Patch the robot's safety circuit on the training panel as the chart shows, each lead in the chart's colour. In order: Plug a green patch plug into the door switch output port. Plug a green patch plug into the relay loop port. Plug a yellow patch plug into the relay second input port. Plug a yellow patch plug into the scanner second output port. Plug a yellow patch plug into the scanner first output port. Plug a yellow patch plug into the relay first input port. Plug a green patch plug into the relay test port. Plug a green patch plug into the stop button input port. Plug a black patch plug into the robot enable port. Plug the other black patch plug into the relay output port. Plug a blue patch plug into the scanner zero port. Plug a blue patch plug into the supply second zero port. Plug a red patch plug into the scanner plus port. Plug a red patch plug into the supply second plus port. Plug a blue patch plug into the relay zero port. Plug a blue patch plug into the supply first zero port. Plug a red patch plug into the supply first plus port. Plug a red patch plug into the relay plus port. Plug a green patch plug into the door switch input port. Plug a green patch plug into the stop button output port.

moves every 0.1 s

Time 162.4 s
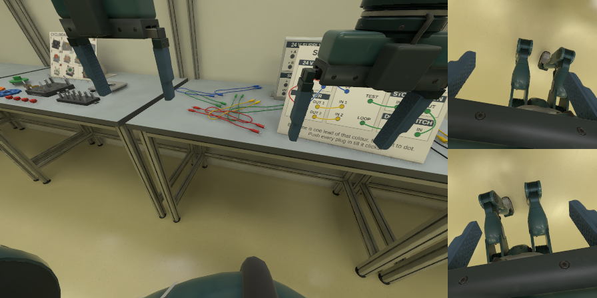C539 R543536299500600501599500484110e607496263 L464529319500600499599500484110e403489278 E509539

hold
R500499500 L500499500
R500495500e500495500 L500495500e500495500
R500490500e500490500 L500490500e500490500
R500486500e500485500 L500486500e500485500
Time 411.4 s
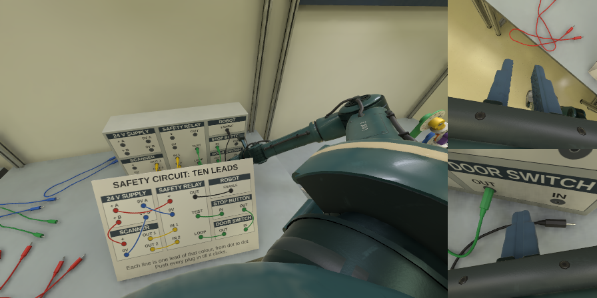C540 R509638389456572554578500563000e584549335 L374560217470589534575500567025e414532130 E459540

R500500500
hold
hold
R499501501
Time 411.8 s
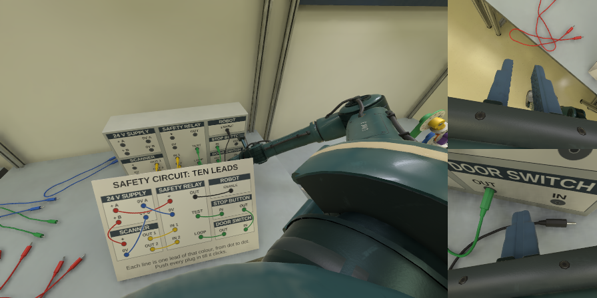C540 R509638389456572554577500563000e584549335 L374560217470589534575500567025e414532130 E459540

R497502502
R496502503
R496502503500501499500
R495503502
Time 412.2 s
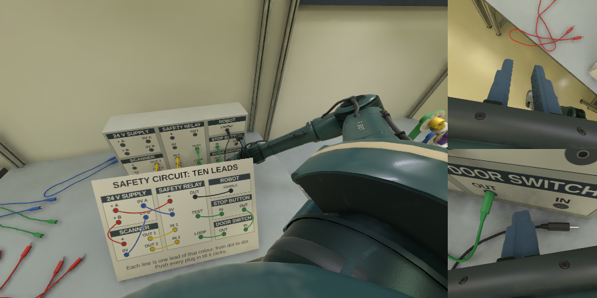C540 R507639390457573554578500563000e582549336 L374560217470589534575500567025e414532130 E459540

R495503502
R496504502
R497504502
R497504501
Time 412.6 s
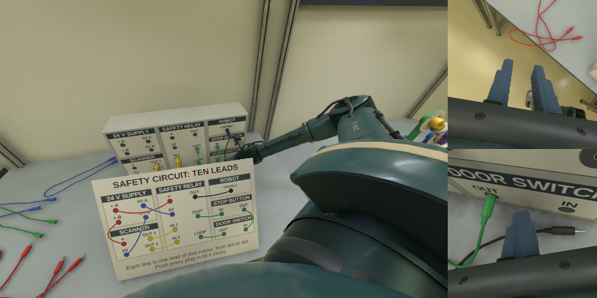C540 R506640391457573554578500563000e580550337 L374560217470589534575500567025e414532130 E459540

R497504501
R497505501
R497505501
R498505501
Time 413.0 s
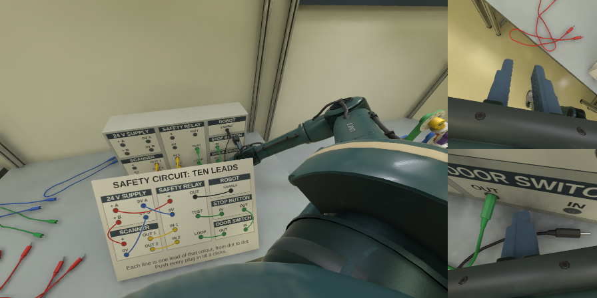C540 R504643391457573554578500563000e578552338 L374560217470589534575500567025e414532130 E459540

R499505500
R500506500
R500506500
R500505500
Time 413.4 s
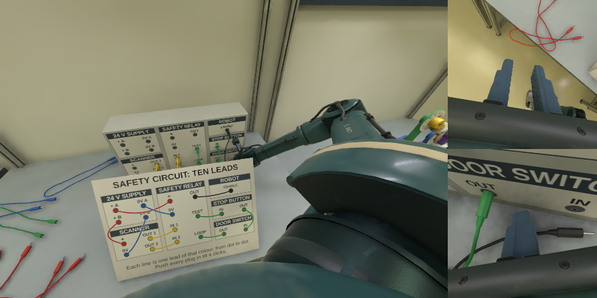C540 R504645391457573554578500563000e577553338 L374560217470589534575500567025e414532130 E459540

R500504500
R500505500
R500505500
R500500500
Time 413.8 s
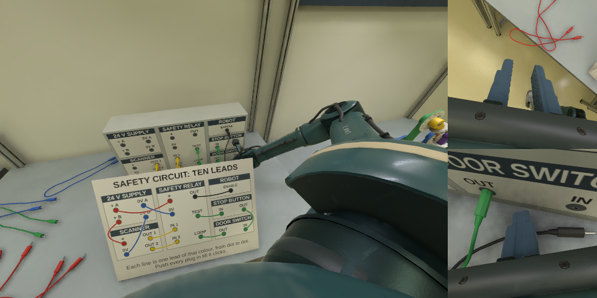C540 R504646392457572554578499562000e576554339 L374560217470589534575500567025e414532130 E459540

hold
hold
hold
hold
hold
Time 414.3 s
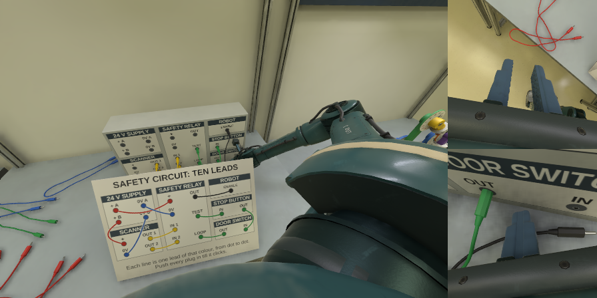C540 R504646391457573554578500563000e576554338 L374560217470589534575500567025e414532130 E459540

R502500497
R505499492
R509499487
R513500485
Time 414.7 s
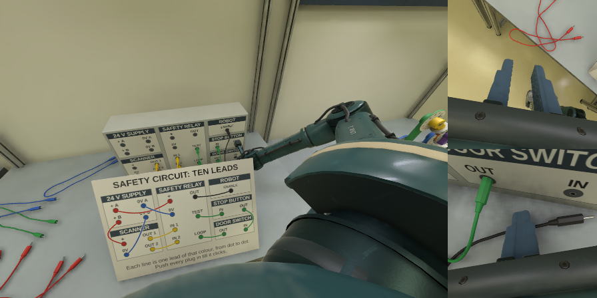C540 R507645387457573554578499563000e579553337 L374560217470589534575500567025e414532130 E459540

R517500483
R521500483
R527500483
R532500484
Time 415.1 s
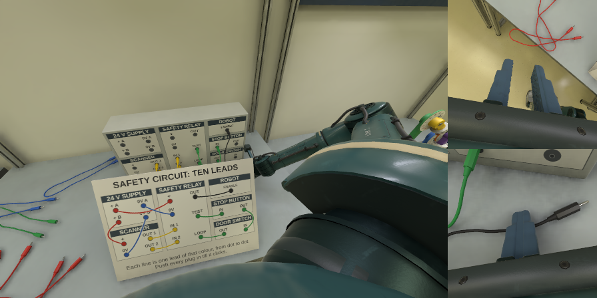C540 R517645380457573554578499563000e588552332 L374560217470589534575500567025e414532130 E459540

R536500484
R538499485
R538500488
R535500490
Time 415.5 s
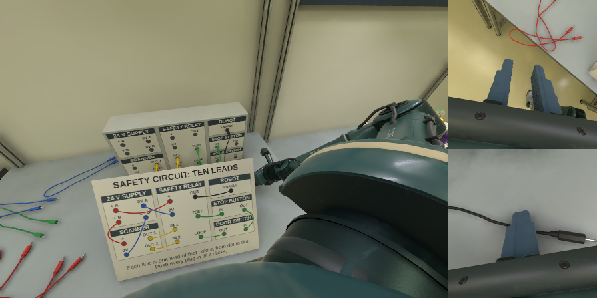C540 R533645374457573554578499563000e597547324 L374560217470589534575500567025e414532130 E459540

R528500493
R519499496
R509494500500500501500
R503489503
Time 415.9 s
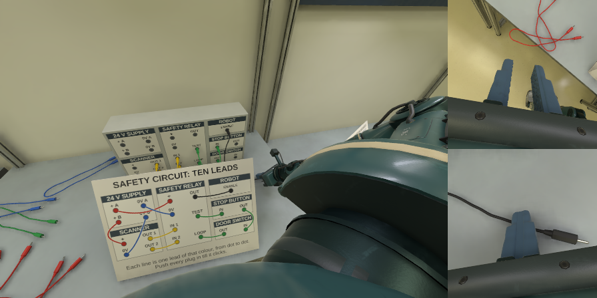C540 R540644373457572554578500563000e601544319 L374560217470589534575500567025e414532130 E459540

R499491503
hold
hold
hold
hold
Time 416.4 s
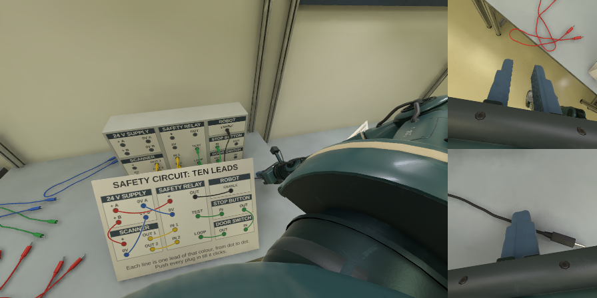C540 R540642373457572554578500563000e602543318 L374560217470589534575500567025e414532130 E459540

R502499502500503500524
R505497504500508500500
R510494507499515499500
R515491510499522499500
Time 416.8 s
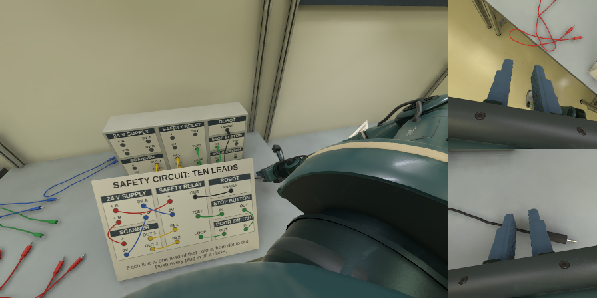C540 R543640376466573560587500549022e602542318 L374560217470589534575500567025e414532130 E459540

R519488511499528499500
R521487512500532499500
R522487512500534499500
R522487512499533499500
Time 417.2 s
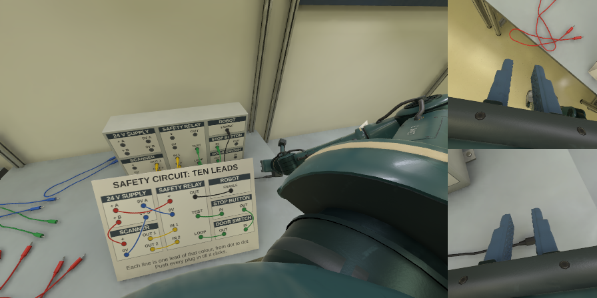C540 R552634381498573568600500504024e602542319 L374560217470589534575500567025e414532130 E459540

R522486511499533500500
R522486510500533500500
R521487509499534499500
R520488507498533500500
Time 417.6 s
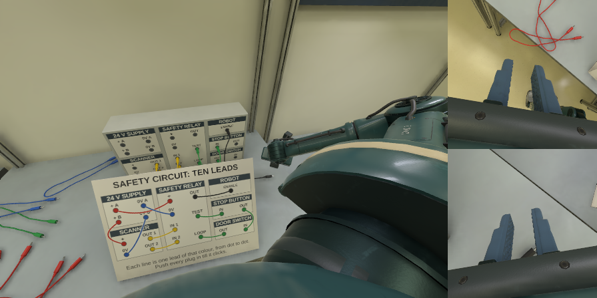C540 R561629385530575560590500456024e599544322 L374560217470589534575500567025e414532130 E459540

R517489503497533501500
R514491497496532503500
R509493492495532505500
R506496487494532507500
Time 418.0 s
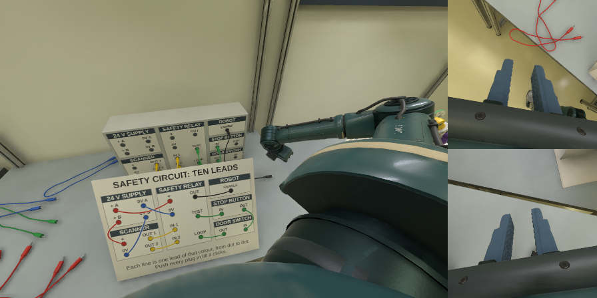C540 R567625383548580535559500419024e596546326 L374560217470589534575500567025e414532130 E459540

R504497486494531509500
R503497485495531510500
R503496485496531511500
R501496486498530510500
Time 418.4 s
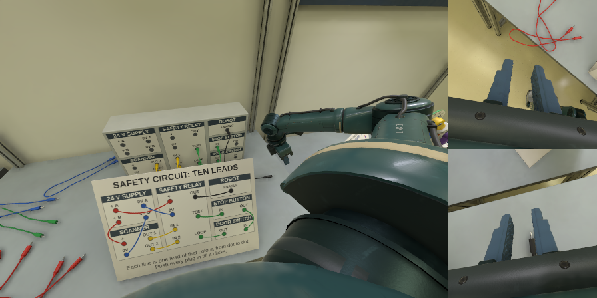C540 R568624376544589507516500401024e595546326 L374560217470589534575500567025e414532130 E459540

R494497489499525508500
R486500491499517505500
R473503494500504500500e486504512 Le501500500
R464507498500494495500
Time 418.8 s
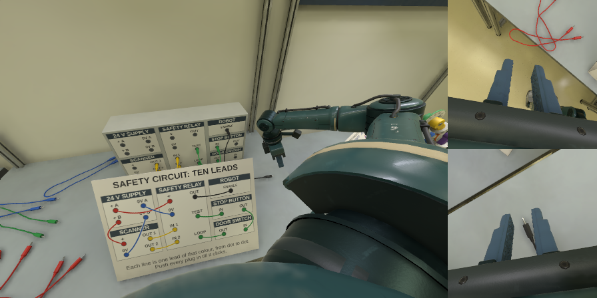C540 R560624373541591499499500400024e593547328 L374559217470589534575500567025e414532130 E459540

R464512501500488493500
R472518500500488493500
R483517500501492496500
R493514500500496498500
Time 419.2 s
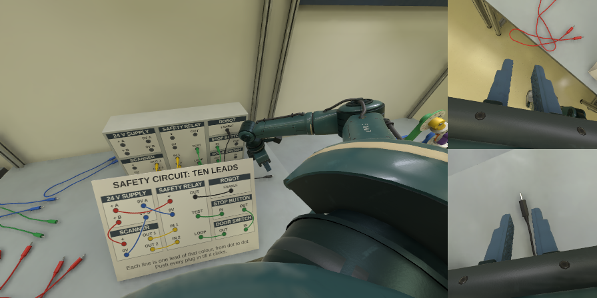C540 R549631373548588506512500401024e582551335 L374560217470589534575500567025e414532130 E459540

R499508500
R500503500
hold
hold
R502506501501499501500
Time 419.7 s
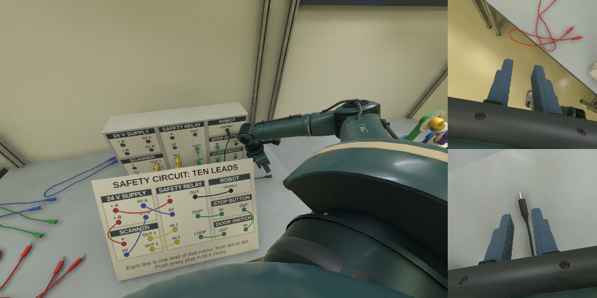C540 R549632373548587506513499401024e581552336 L374560217470589534575500567025e414532130 E459540

R504513501
R508521501500499500500
R509526501500498501500
R508525501
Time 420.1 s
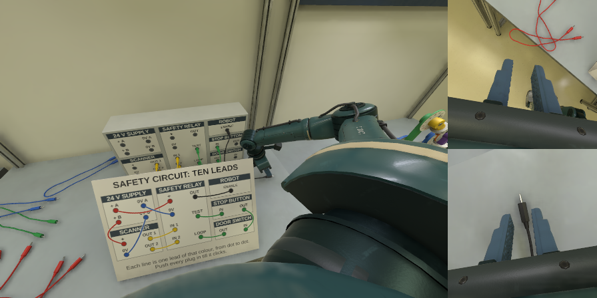C540 R552640374547588507515500401024e581554336 L374560217470589534575500567025e414532130 E459540

R505519501
R503513501
R502508500
R501504500
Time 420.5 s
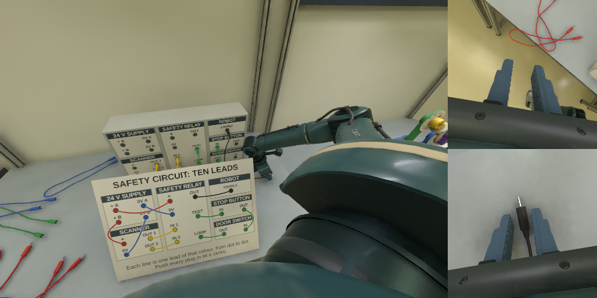C540 R554646374547588508516500401024e580556336 L374560217470589534575500567025e414532130 E459540

R501503500500499500500
hold
R501503500500500500476
hold
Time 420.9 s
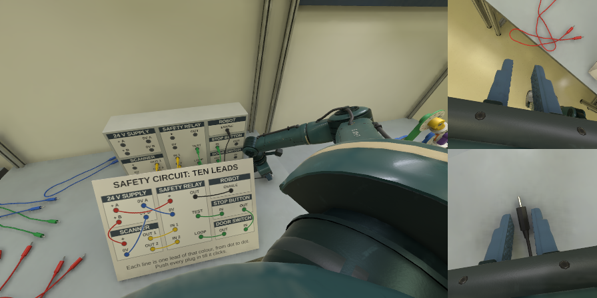C540 R554646374547588509516501401021e580556336 L374560217470589534575500567025e414532130 E459540

hold
hold
hold
hold
R501498500
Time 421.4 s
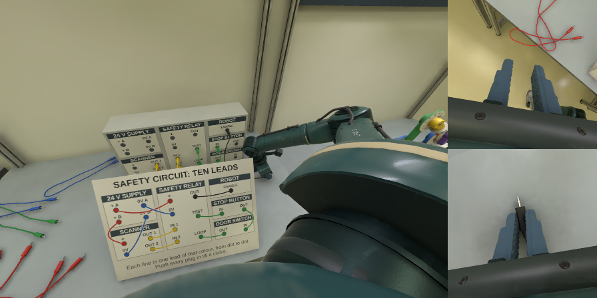C540 R554646374547588508516501401010e580556336 L374560217470589534575500567025e414532130 E459540

R502493500
R505482499
R510473497
R521467493500499499500
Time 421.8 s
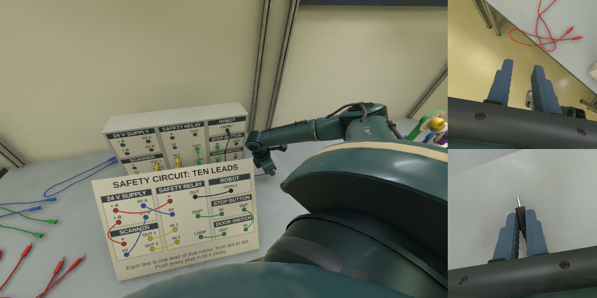C540 R557638373547588509516501401010e585553334 L374560217470589534575500567025e414532130 E459540

R532464491
R538463493500498499500
R536462498500497499500
R523459510500494499500
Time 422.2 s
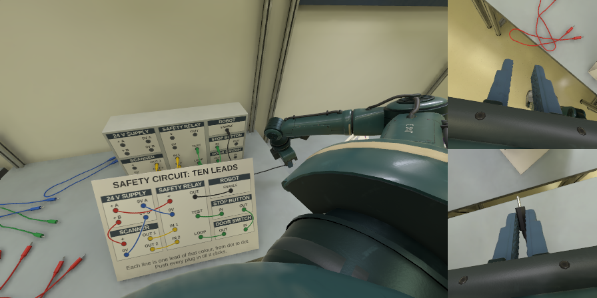C540 R572622371548587511521501402010e598544323 L374559217470589534575500567025e414532130 E459540

R507456523500492499500
R494453535500490499500
R487452541500489499500
R483452543500488499500
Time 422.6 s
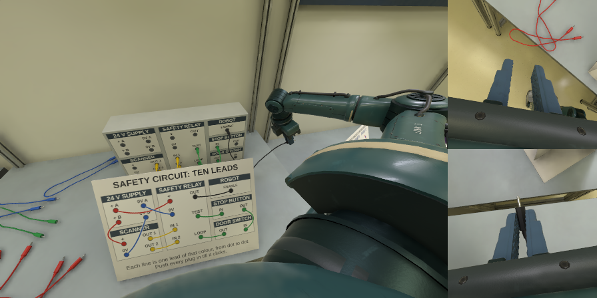C540 R569601386546587518535500406010e598543323 L374559217470589534575500567025e414532130 E459540

R480454540500487500500
R473462530500484500500
R465472518501481500500e485498514
R453484503501477500500e488497511
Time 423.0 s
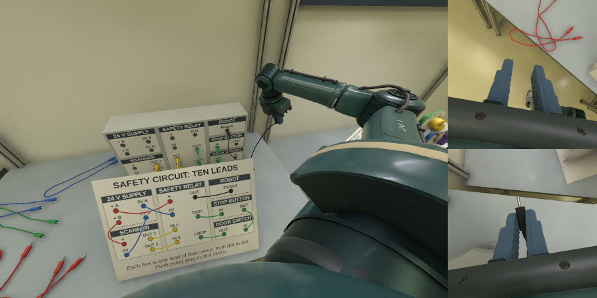C540 R556587397540587529558501418010e590544330 L374560217470589534575500567025e414532130 E459540

R443494491500474500500e489499510
R438500483500472500500e488502510
R436502479500471500500e486502510
R435504477499471501500e482501512
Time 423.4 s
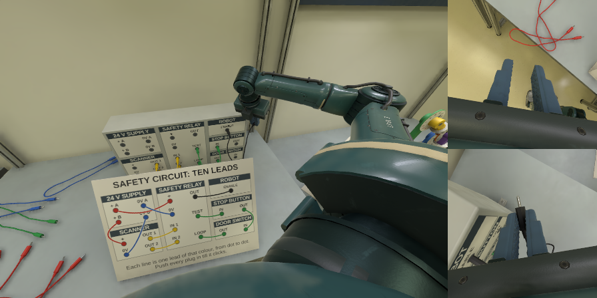C540 R529586389525587543586500449010e585544334 L374560217470589534575500567025e414532130 E459540

R435504477499471501500
R434504477499471501500
R434504477500471500500
R435504477500471500500
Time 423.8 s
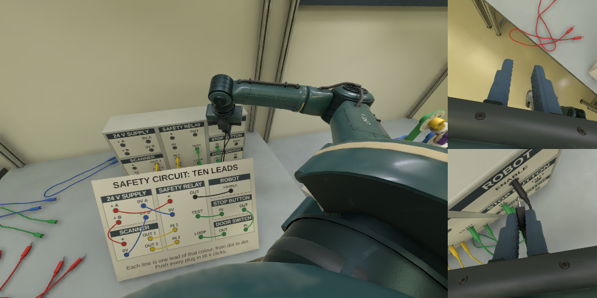C540 R501588379505587549600500490010e574545341 L374560217470589534575500567025e414532130 E459540

R437504478499472501500e467500513
R445507483499477501500
R456509491500482500500
R470513499500488500500
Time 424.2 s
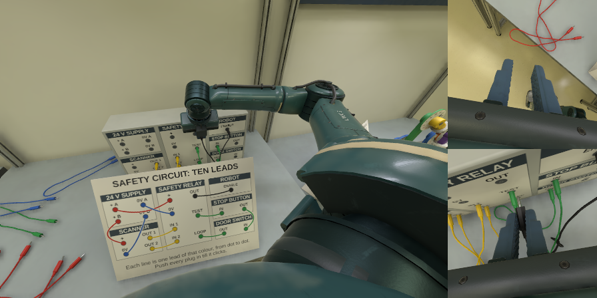C540 R479590373489587548598500522010e561545345 L374559217470589534575500567025e414532130 E459540

R483515506500493501500
R493512507
R498508505
R500504503
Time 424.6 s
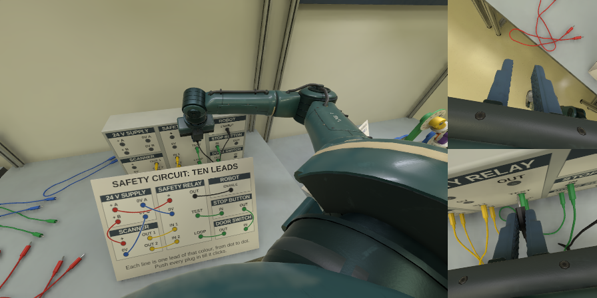C540 R476595376487587547597501526010e558547346 L374559217470589534575500567025e413532130 E459540

hold
hold
hold
R499500501
R498501503
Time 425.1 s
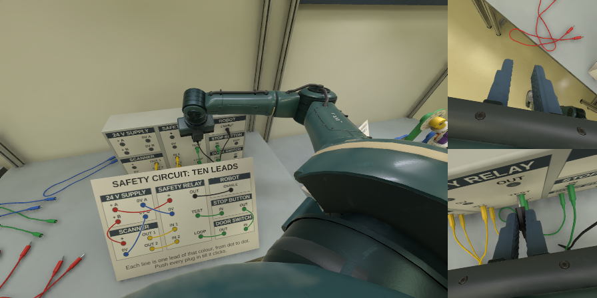C540 R476595377487587547597501526010e558548346 L374559217470589534575500567025e413532130 E459540

R497501504500501500500
R497502505
R497501505
R498500505
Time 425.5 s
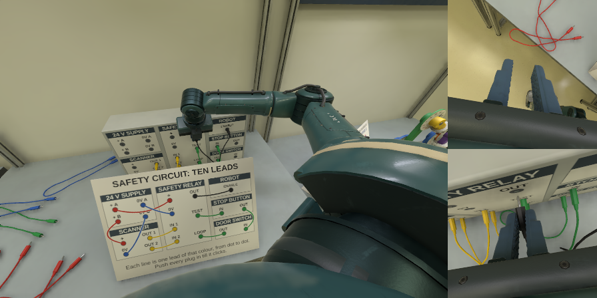C540 R474595379487587547597500525010e556548346 L374559217470589534575500567025e413532130 E459540

R499500505
R499500506
R498500506
R498499506
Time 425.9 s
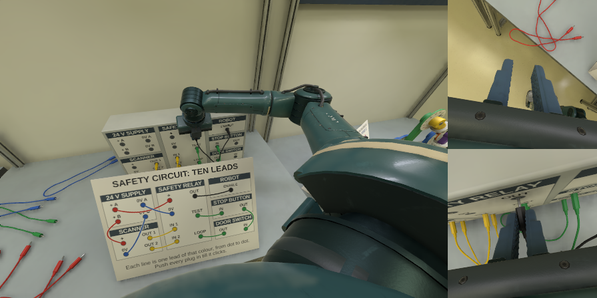C540 R474595381488587547597500525010e555548346 L374559217470589534575500567025e413532130 E459540

R498499507
R498498508
R498498508
R498498508
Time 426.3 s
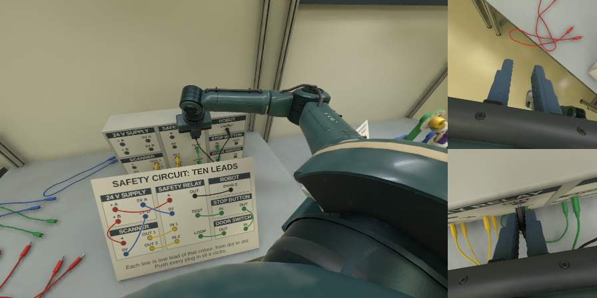C540 R474595382488588546597500525010e554548347 L374559217470589534575500567025e413532131 E459540

R498498510
R497498511
R497498513
hold
